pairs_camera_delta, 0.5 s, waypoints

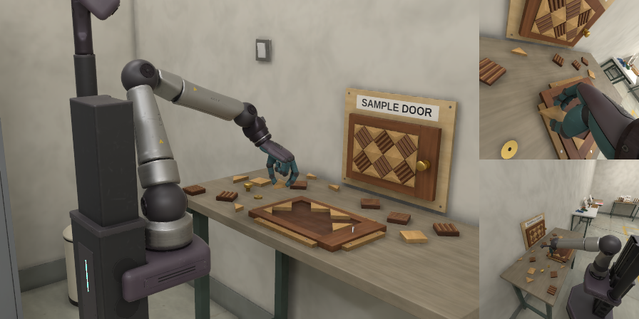R 130 68 1694, 0 97 26, 97 7 -25, 27, tips 15 26 124, 24 68 125, 6 68 125, -10 41 57, -22 41 52. Base. Camera 1377, 0 -97 -26

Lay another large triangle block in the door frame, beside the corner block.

position x=+10 y=+29 z=-84 rotation rx=-0.4 ry=-30.6 rz=-8.3 grip=-15 thumb thumb_x=+1 thumb_y=+14 thumb_z=-4 index index_x=-1 index_y=-8 index_z=-2 middle middle_x=+0 middle_y=-7 middle_z=-3 ring ring_x=-1 ring_y=+1 ring_z=-1 little little_x=+0 little_y=+0 little_z=-1
